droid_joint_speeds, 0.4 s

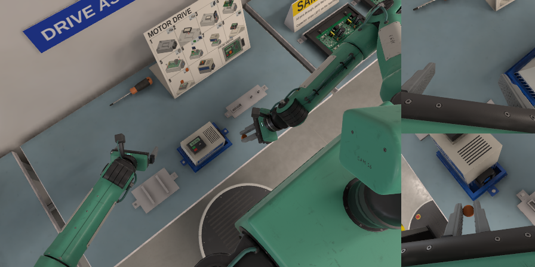R joints 63 53 -118 135 12 -43 -129, 338 -110 106, 28 51 -81, 87 -49 -1, 19. L joints 59 61 -96 114 -137 29 27, 531 214 115, 44 -46 -77, -71 -70 1, 110. Torso joints 819. Base. Camera 174 228 1064, 27 -22 -94, -62 -79 1

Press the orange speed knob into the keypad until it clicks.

[0.44, -0.49, 0.13, -0.04, 0.66, -0.16, -0.09, 0.93, 0.00, 0.00, 0.00, 0.00, 0.00, 0.00, 0.00, 0.00, 0.000, 0.000, 0.000, 0.000]
